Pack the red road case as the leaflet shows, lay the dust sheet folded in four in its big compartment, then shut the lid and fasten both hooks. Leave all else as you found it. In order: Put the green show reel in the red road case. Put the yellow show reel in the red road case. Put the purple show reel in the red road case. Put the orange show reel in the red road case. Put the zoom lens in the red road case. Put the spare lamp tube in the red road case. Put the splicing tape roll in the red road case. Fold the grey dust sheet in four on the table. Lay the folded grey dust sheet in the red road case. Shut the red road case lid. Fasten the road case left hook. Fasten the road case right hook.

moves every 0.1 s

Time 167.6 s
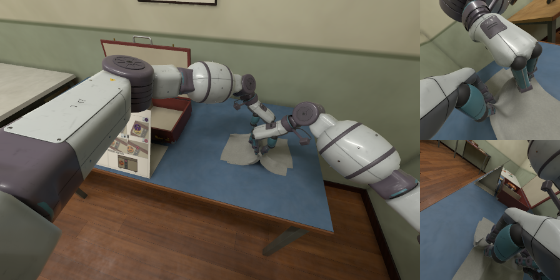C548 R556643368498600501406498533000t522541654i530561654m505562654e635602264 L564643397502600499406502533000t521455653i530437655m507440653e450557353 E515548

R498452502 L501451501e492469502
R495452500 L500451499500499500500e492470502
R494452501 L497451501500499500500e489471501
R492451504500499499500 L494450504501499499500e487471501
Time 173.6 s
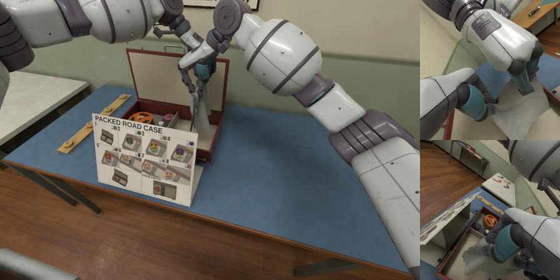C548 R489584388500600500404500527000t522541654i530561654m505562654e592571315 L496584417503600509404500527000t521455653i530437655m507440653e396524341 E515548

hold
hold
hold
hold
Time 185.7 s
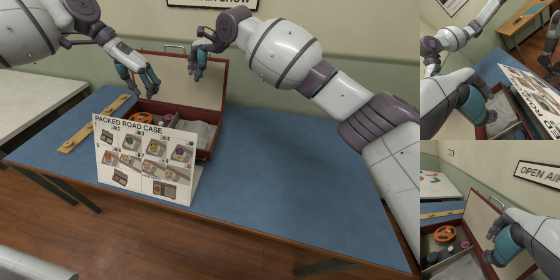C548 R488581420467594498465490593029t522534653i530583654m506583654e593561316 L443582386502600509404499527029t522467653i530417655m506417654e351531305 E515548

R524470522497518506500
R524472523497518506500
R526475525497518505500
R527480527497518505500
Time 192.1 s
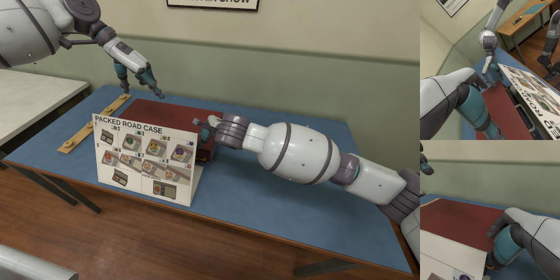C548 R493627368452587511523500597038t521526655i529594657m506573648e619593289 L443582386502600509404499527085t522514652i522371653m508446593e351531305 E515548

Rt500461497i493532497m502483451
Ri495522495m502492466
Rt500488497
Rm501499492
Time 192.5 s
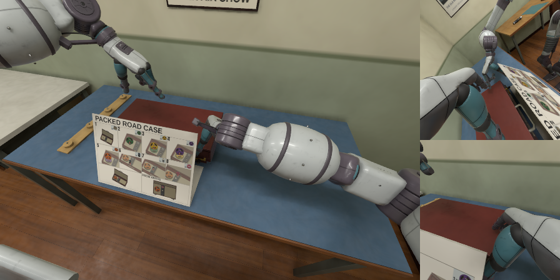C548 R493627368452587511523500597082t521488652i522627654m508554598e619593289 L443582386502600509404499527085t522514652i522371653m508446593e351531305 E515548

hold
R500500500500499500500t500506501i500498500m500501496 L498501500500501499500t500494501i500501500
R503495501502495499500t500509501i500495501 L488507502500502498500t500490501i500504501
R507489502505491497500t500512501i500492501 L475515505501503496500t500488501i500507502
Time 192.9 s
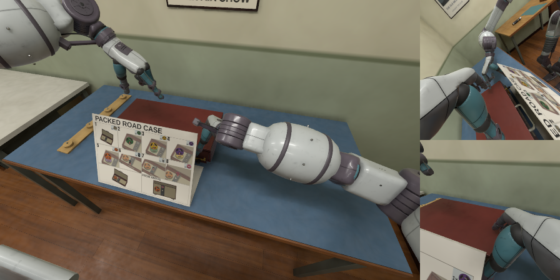C548 R493626368452587511520499598076t522492653i522622655m509554593e620593289 L441583387503600509404501528079t522508653i522372653m508446593e350532304 E515548

R512489503507487496500t500511500i500493499 L467528506502504495500t500489500i500510501
R516494502508485495500t500511500i500494498 L464538507502505495500t499489500i499511501e492510489
R518500501509485495500t500511500i500496498 L464543507501505496500t499489500i499511500
R517504500509485495500t500511500i500495499 L463541509501504496500t500489500i500510500
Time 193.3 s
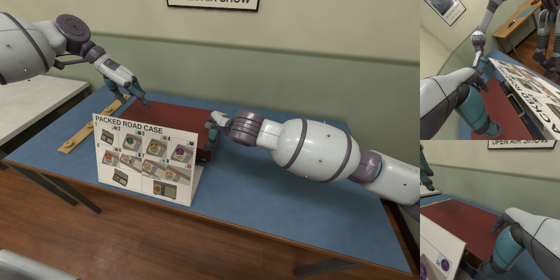C548 R500623369456589512500487599058t522505653i522612654m509554593e628586285 L428596390511599510406507534059t521494653i521385655m508446593e347537300 E515548

R513510496509484495500t500511500i500493500e519489488 L462539509501503496500t500489500i500511500
R508511494509484495500t500511500i500490500 L459536510502503496500t500489500i500511500
R504513492509484495500t500510500i500489500 L455532510502503497500t500489500i500511500
R502513491508484495500t500509500i500489500 L453529511501503498500t500491500i500511500e502506503
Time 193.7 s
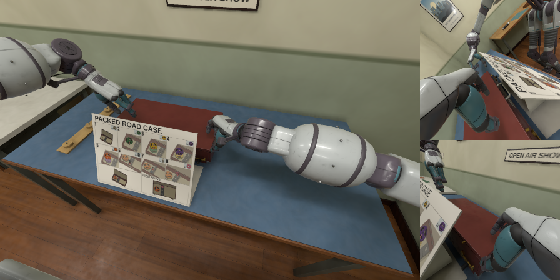C548 R503627366460591515477475594040t522518653i522602654m509554593e634582280 L411611394517598512409512539039t521481653i521399655m508446593e346541299 E515548

R500513490508484495500t500509500i500489500 L453528510501503498500t500491500i501511500e504503506
R498513490509484494500t500508500i500489500 L453528509501503498500t500492500i501511500
R496512490509484495500t500508500i501489500 L456532502501502499500t500492500i501511500
R494512489508484495500t500499500i500498500 L461537494501502499500t500493500i500505500
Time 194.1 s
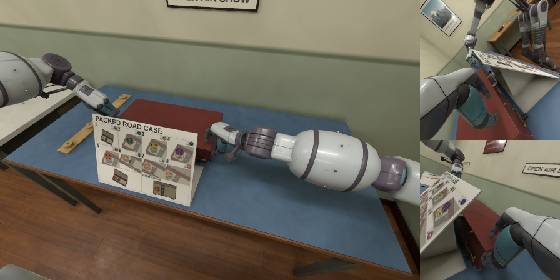C548 R503633363464592518454466582023t521528653i522589655m509554593e637580279 L392623397522597512411515543022t521471653i522412655m508446593e347544301 E515548

R493509490508485495500t501511498i502488498m500500498 L471541483501501499500t500498500i500505500
R491508490509485494500t500499500i500499500m500500501 L481542476501501499500t500497500
R489507489509484494500t500503500i500497500m500500501 L491538476t501497499i501506499m500500499
R488507490508484495500t499500500i500501500m500500501 L497535482500501500500t500502501i500502500m500499500e497505495
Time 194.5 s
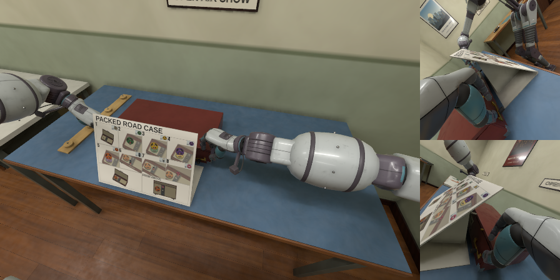C548 R499636359468592522435461565017t522531653i523584654m509554593e637576282 L384639390524596513412516544015t521467653i523417655m508446593e345549298 E515548

R489508493508484495500t501514497i502486497m500500497 L500520492t501500500i500501500
R489511494508484494500t500501500i500499500m500501500 Lt501494499i501506499m500500498
R488512496508484494500t500504500i500498500m500500499 Lt500499500i500499500m500501500
R489514498508485495500t501511498i501491498m500500498
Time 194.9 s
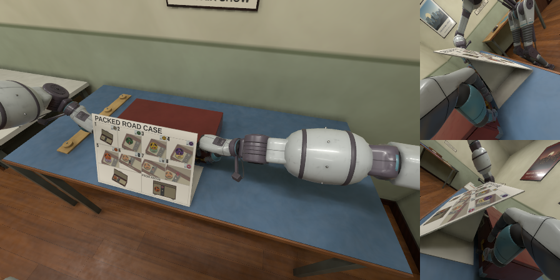C548 R494640356469591527420460544010t522537652i524579654m509555592e633568288 L384644387524596513412516545009t522463652i524422654m509446592e345549297 E515548

R492514501507487496500t500498501i500502501m500500501 Lm500500501
R494512502505490496500t499494501i499505501
R497508502503494497500t499490502
Ri499504501
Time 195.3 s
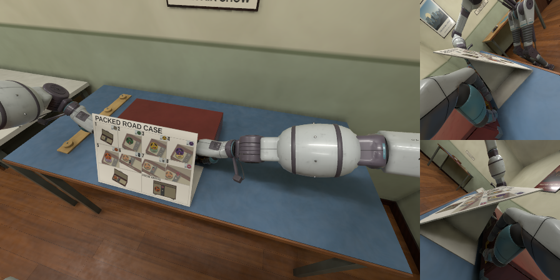C548 R492645356470591530412462528012t521535653i523581654m509555593e629562294 L384644387524596513412516545014t521466653i523418655m509446593e345549297 E515548

hold
hold
hold
hold
L500501500
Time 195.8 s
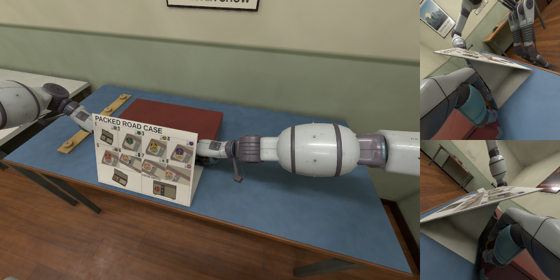C548 R492645356470591530412462528015t521534653i523582655m509555593e629562294 L384644387524596513412516545014t521466653i523418655m509446593e345549297 E515548

L500501501
hold
hold
hold
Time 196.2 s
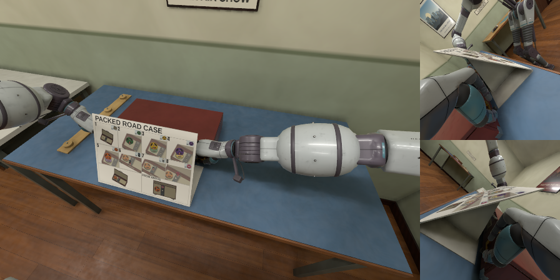C548 R492645356470591530412462528015t521534653i523582655m509555593e629562294 L384644387524596513412516545014t521466653i523418655m509446593e345549297 E515548

R497510503500499501500t500502500i500498500 L505509502t500498500i500501500
R494520507t501505499i501495499m500500498 L510518504t500495499i500504499m500500499
R493524508t500502500i500498500m500499500 L512522505t500499500i500501500m500500501
R494519508t500500501i500501500 L509519505
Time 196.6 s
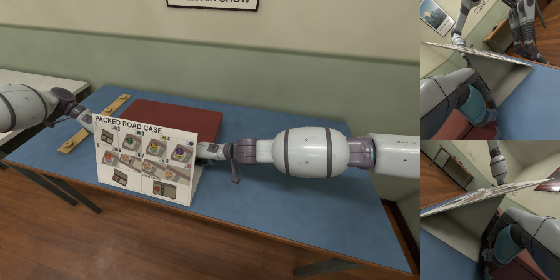C548 R490651358469590529412461527010t522537653i523579654m509555592e626566295 L387650388524596512412516545010t522463653i523420654m509446592e347551300 E515548

R495516506500500500500t500498500i500502500m500500501 L506516503m500500501
R495514503t500499500i500501500 L504514501
R498509502 L502508501
R499503501 L501503501
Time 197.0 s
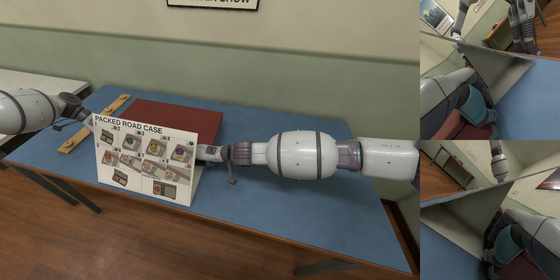C548 R488657360469591529412461527012t522535653i523581655m509554593e623570297 L389656389524596512412516545012t521465653i523419655m509446593e349554303 E515548

hold
hold
L500500499500500499500
hold
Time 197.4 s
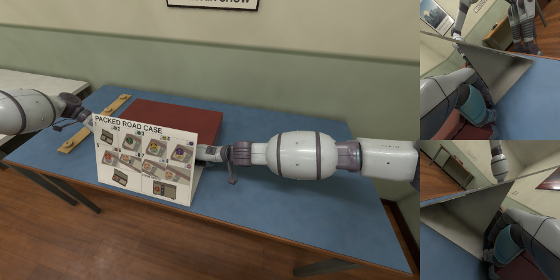C548 R488657361469590529412461527012t522535653i523581655m509554593e623570297 L389656389524596513412517545012t522465653i523419655m509446593e349554303 E515548

R501500500
hold
hold
hold
Rt500503500i500497500 Lt500496500i500503500
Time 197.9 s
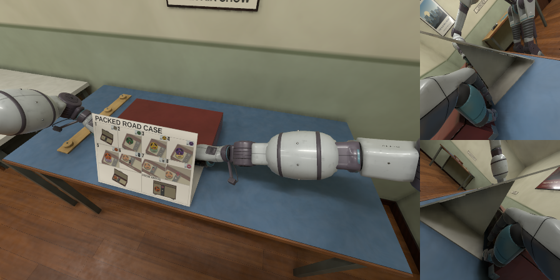C548 R488657360469590529412461527012t522535653i523581655m509554593e623570296 L389656389525596513412517545012t522465653i523419655m509446593e349554303 E515548

Rt500505500i500496500 Lt500495500i501504500
Ri500496500 Lt500495500i501505500
Rt500504500i501495500 Lt500495500i501505500
Rt500504500i501496500 Lt500496500i500504500
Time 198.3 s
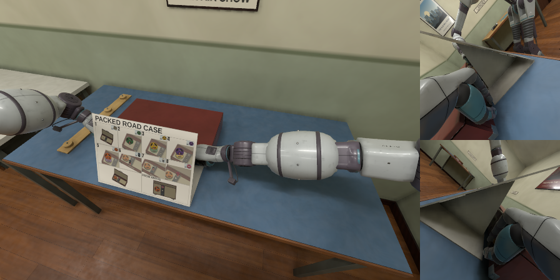C548 R488657360469590529412461527004t522541653i524576655m509554593e623570296 L389656389525596513412517545004t522459653i524425655m509446593e349554303 E515548

Rt500504500i501495500 Lt500496500i500504500
Rt499504500i500496500 Lt499501500i500504500
Rt500499500i500496500 Li500505500
R500500500i500495500 Li501505500
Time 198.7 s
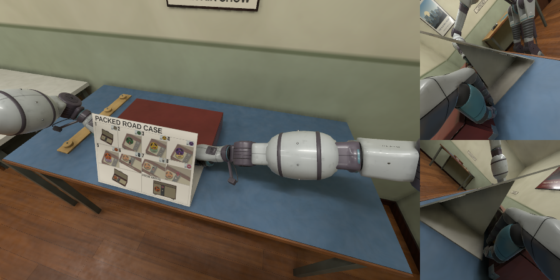C548 R488657360469590529412461527000t522542653i524571655m509554593e623570296 L389656389525596512412517545002t521460654i524429655m509446593e349554303 E515548

Ri501495500 Lt500494499i500503499m500500499
Ri501495500 Lt501488497i501508497m500500496
Rt500505499i501497499 Lt501483495i502513495
Rt500511497i501492496m500500497 L500500500t501484495i502514494m500500496
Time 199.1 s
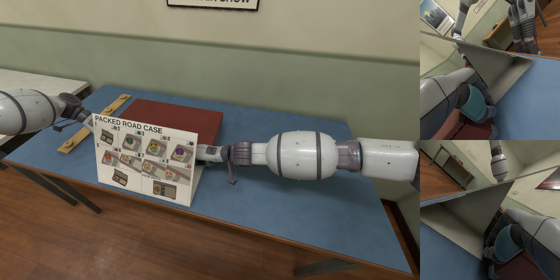C548 R488657360469590529412461527000t522542653i525568655m509554593e623570296 L389656389525596512412517545000t522455653i524431654m509446590e349554303 E515548

Rt501516495i502487494m500499496 Li503514495m500500496
R501496500i502486495 L500495500i502513495m500500496
R501489499m500500496 L500489500m500500496e498493498
R500484500i502489496m500500496 L501484500m500500496
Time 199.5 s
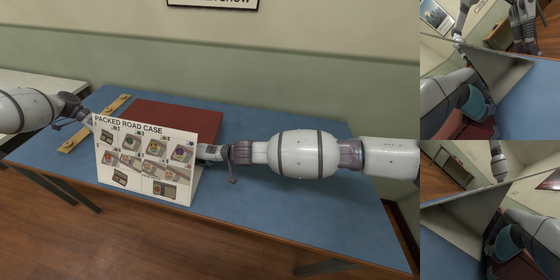C548 R488654360469590529412461527000t521548651i525565654m509554588e624569296 L389653389525596513412517544000t522450651i525434653m509446585e349553302 E515548

R498482500m500500496 L502482499t501490497i502509497m500500496
R496482501i502488495m500500496 L504483499t501491497m500500496
R494482502t502510497m500500496 L506482499m500500496
R492483503 L508483498m500499497
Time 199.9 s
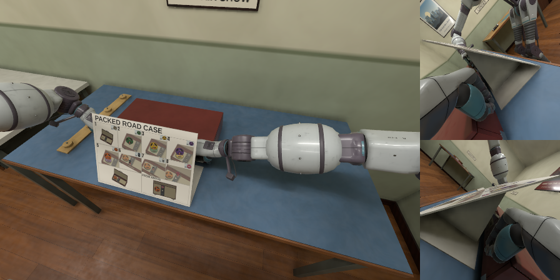C548 R486649361470591530412462528000t522547652i525564654m509555583e623565298 L391647388524596513412516545000t522448651i526432654m509445580e347550300 E515548

R490484504i502489496m500500496 L511485497
R487487504e490488510 L513488497t501492497i501512495m500499499
R485490505e488491510 L515489497
R487492504t502513496i502491496m500501498 L512491498t501491497
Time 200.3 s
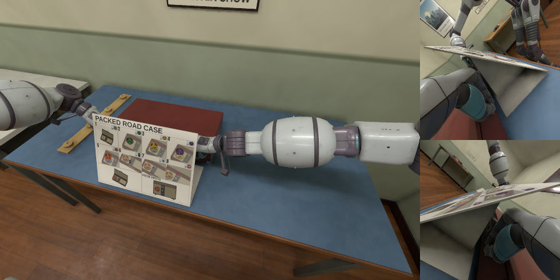C548 R481645363470591530412462527000t522546652i526563653m509555580e620562302 L396645387524596513412516545000t523451652i525435653m509444579e346549298 E515548

R494494501 L507494500t501490497
Rt501513496i501491496 L505495500t500487496i501508497
Ri501492497
R499496499
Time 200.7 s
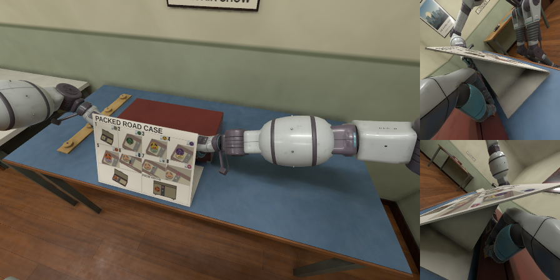C548 R480645363469591529412461528000t522545652i526562653m509556578e619562302 L397644387524596512412516544000t523453653i525436653m509444578e346549297 E515548

R499498500t501507498i501496498 L503497500t500493498i501504499
R500499500t501500500i500500499 L502498500t500499500i500500499
R500499500t500500499i500501500 L501499500t500501500i500499500
R499497501t499500499i500501500 L501497500
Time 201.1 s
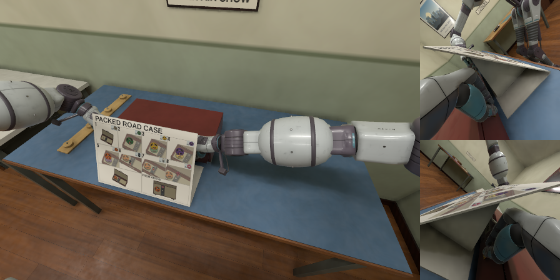C548 R480645363469590529412461527000t523541653i526563653m509556578e618562302 L397645387525596512412517545000t524456654i525433653m509444579e346549298 E515548

Rt499502499i500501500 L502497499t499499499
R499498500t499502499i500501500 L502498499t499498499i500500499
R499499500t499500499i499506500m500500501 L502498499t499501498i500496499m500500501
R498498500t499495499i498514501m500499506 Lt498505499i498487501m500500502
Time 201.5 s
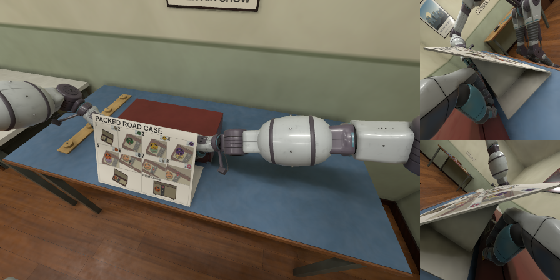C548 R479645363469590529412461527003t523537653i526566653m509556579e618562303 L397644387525596512412517545002t524461653i525431652m509444579e346549298 E515548

R499496499t498493500i497516502m500499507 L501495499t497508499i498485502m500501509
R502492497t498493500i498513502m500499509 L499490498t497507499i498489502m500501506
R505487495m500501505 L496482497t497505499m500501509
R507480493t499497500m500501504 L493473496t499501500m500500507
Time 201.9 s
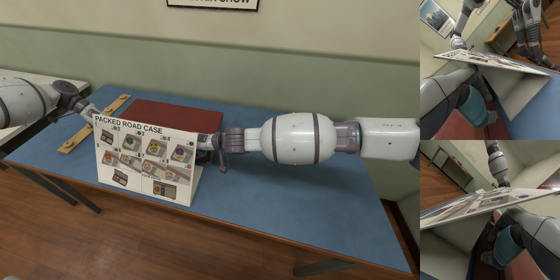C548 R480641362469590530412461527018t521530653i523581655m509555588e619560302 L396639386524596513412516545016t520468652i523418655m509446588e344548296 E515548

R509474494500499500500t500501500i499502500m500500503 L490468501500502500500t501499501
R512467497t501503500m500500503 L487467510500505500500t501498501
R513461503500497500500t501504500i500501500 L488467522499510501500m500500501e514492524
R511455511500495500500m500500502 L491464532499515501500m500500501e525490541
